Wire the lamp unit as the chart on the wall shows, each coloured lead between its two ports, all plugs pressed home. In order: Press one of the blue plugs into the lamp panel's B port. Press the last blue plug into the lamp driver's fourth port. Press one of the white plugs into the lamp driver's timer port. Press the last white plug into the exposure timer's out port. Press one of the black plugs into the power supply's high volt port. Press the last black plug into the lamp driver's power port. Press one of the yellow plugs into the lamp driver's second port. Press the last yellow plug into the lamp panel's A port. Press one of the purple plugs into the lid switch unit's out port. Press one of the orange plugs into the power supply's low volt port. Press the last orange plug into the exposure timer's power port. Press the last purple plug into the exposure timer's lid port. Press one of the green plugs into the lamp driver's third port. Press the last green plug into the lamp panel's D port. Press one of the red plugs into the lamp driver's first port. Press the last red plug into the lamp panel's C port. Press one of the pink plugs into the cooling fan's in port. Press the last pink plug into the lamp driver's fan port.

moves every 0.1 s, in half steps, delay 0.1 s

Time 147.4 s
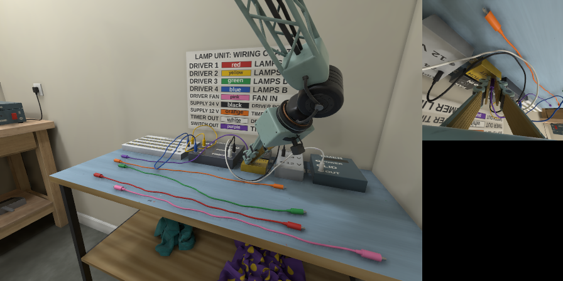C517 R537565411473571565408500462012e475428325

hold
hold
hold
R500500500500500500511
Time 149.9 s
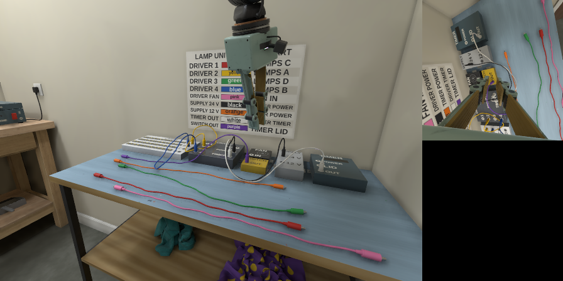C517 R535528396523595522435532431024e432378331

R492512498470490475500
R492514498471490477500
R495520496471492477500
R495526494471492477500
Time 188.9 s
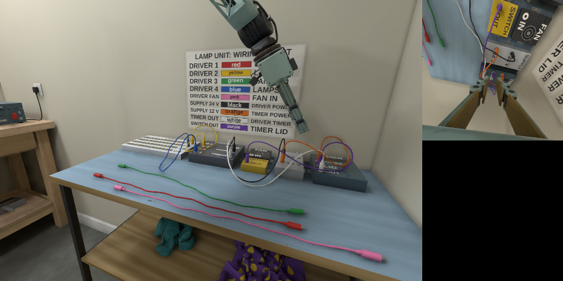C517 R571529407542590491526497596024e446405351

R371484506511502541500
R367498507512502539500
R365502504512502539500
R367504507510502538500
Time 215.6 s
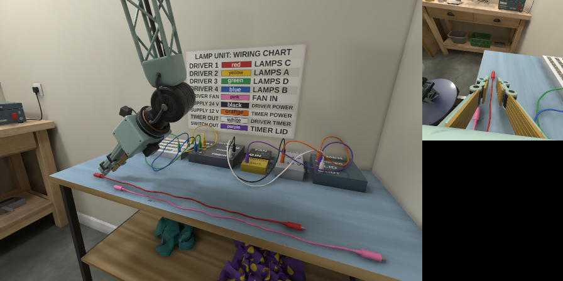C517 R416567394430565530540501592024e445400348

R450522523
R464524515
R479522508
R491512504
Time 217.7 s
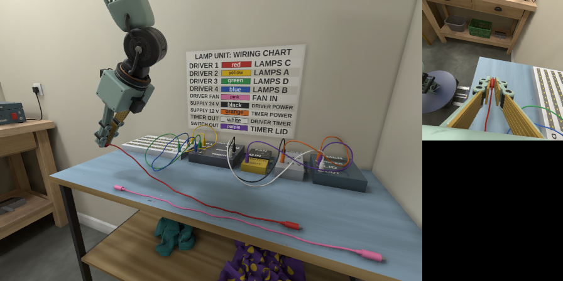C517 R415541404448582525537495593012e411369342

R589438574490494455500
R599462581491494454500
R604480585493494454500
R606490585493496452500
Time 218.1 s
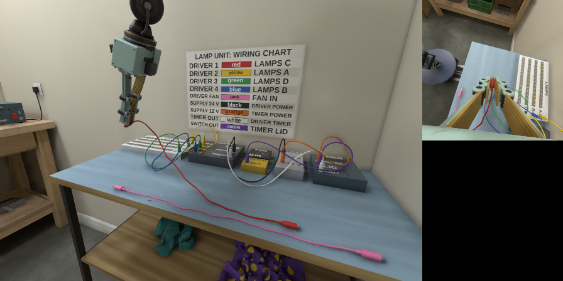C517 R434528419473595516529492595012e400365345

R606494585493496452500
R608494588492494450500
R608496586490494449500
R606498587490494449500
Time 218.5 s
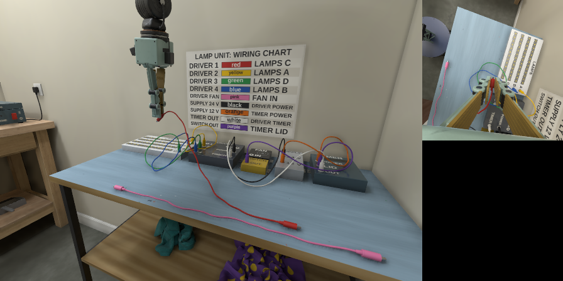C517 R456526436501600509522491597012e398371357

R606502587490494449500
R606512587488494449500
R604528585487494446500
R591556574487494446500
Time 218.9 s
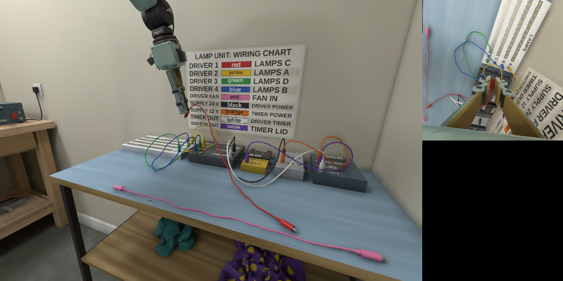C517 R478527454530595500516495599012e399384373

R569590558488494447500
R543610540491492454500
R522612525492494462500
R509596513495496476500
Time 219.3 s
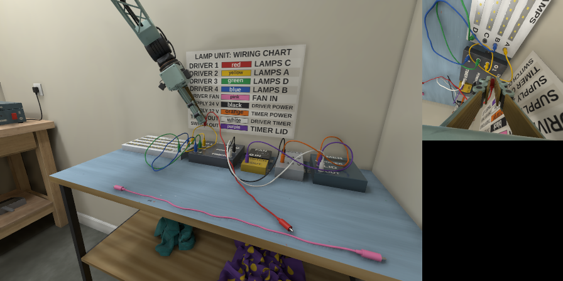C517 R490545465557582493511500599012e399403392

R503572505498496487500
R501546498
hold
R501508496500500500500
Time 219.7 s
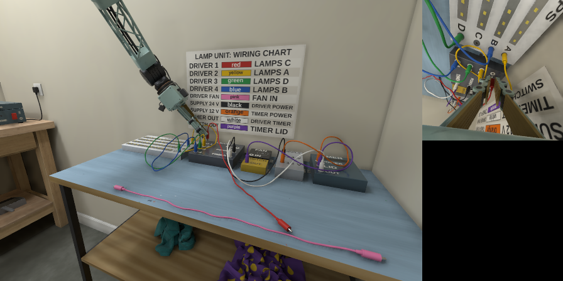C517 R491557466564576493510501600012e399410397

hold
hold
hold
R500502500
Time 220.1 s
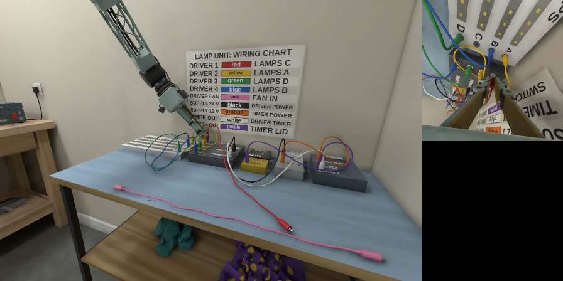C517 R491558466564576493510501599012e399410397

hold
hold
hold
R501504498
R501508496
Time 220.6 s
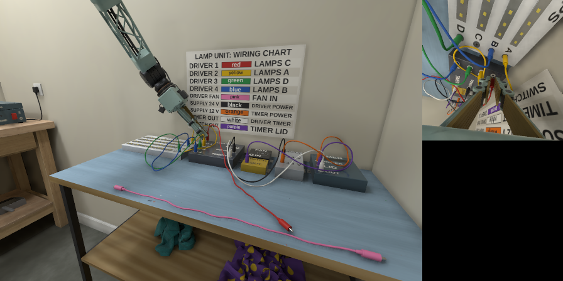C517 R491558466564576493510501599012e399410397

R501512496
R501512498
R500512500
R500514500
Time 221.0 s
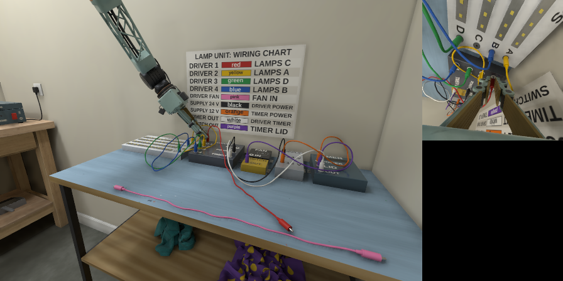C517 R491560465564576493510501599012e399411398

R500516500
R500518500
R500520500501500502500
R500524500
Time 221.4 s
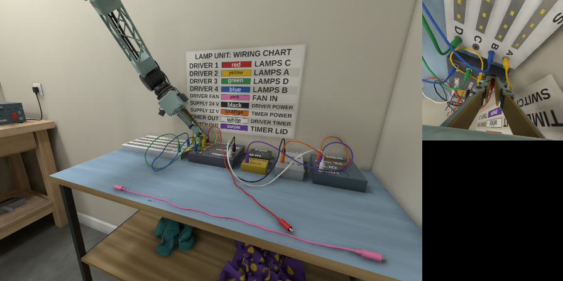C517 R491561465565576493510501599012e399412399

R501526498
R501522498
R501524498
R501526498
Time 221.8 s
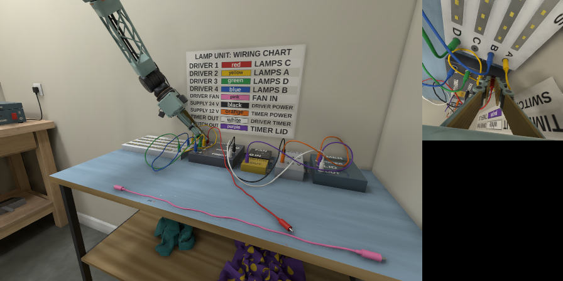C517 R491562465566575493510500599012e399413399

R502526499
hold
R502502501500500500500
R502502499499500502500
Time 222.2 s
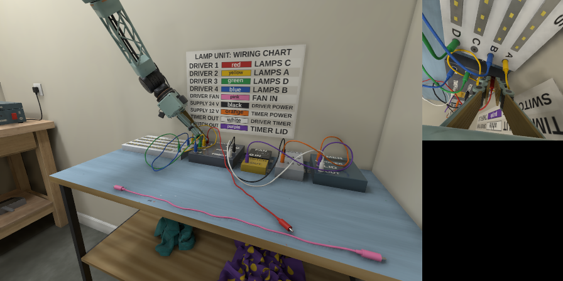C517 R491563466566575493510500599012e399413399

hold
hold
hold
hold
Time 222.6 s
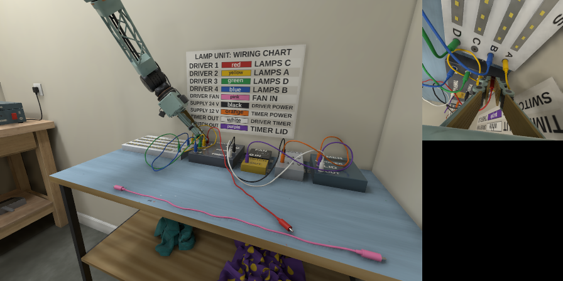C517 R491563465565576493510500599012e399413399

R502502499499500504511
hold
hold
hold
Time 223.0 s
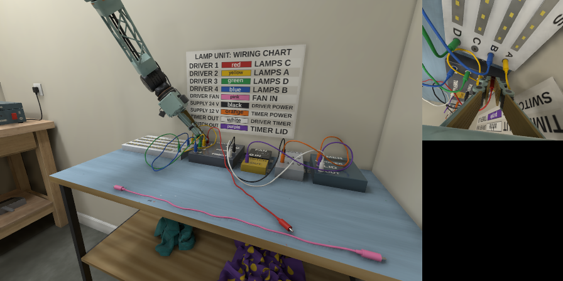C517 R491563465564577493510500599012e400413398

hold
hold
hold
hold
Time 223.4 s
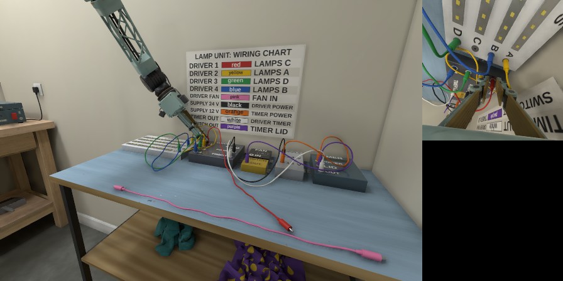C517 R491563465564577493510500599023e400413398

R500500500
R489488501
R476470503
R462440503496496501500
R458418502489494503500
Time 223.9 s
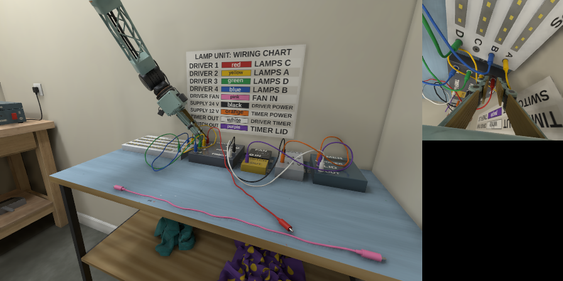C517 R488559465564576493510501600024e396408397

R472400496477488506500
R493396490466480509500
R515406469459474513500
R529426450454472516500
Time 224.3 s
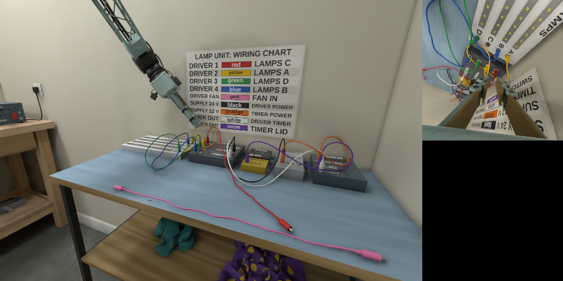C517 R484538464562577488497518598024e392397391

R543444431451468519500
R550468408448466520500
R557486390448466520500
R561502382448466522500
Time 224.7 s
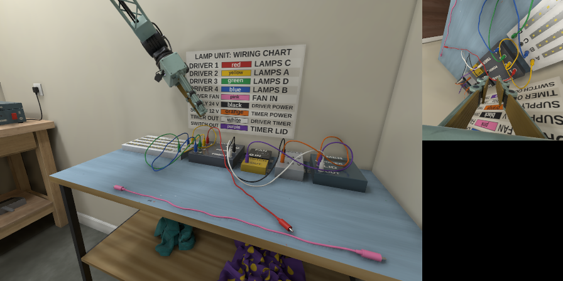C517 R492528448556579476469547583024e399393383

R562506381450466523500
R561510378451468525500
R558510379453468526500
R558512379452468528500
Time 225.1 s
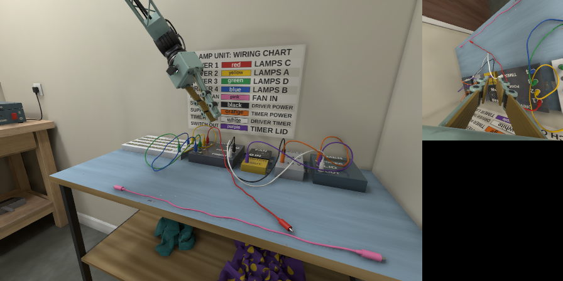C517 R505530423550578462442563552024e410393377

R558510381454470528500
R558512379456470531500
R558512379456470531500
R558516379457470533500
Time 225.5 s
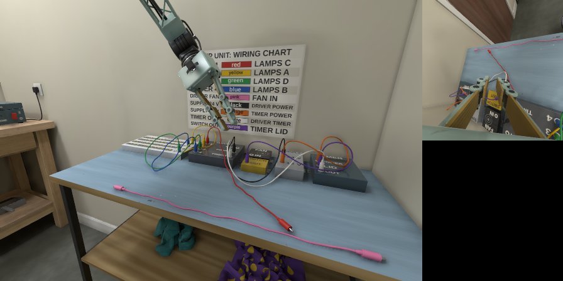C517 R517532399544575450420558516024e421396370

R555526383456470535500
R551544388458470536500
R546566399458470536500
R537590415460474536500
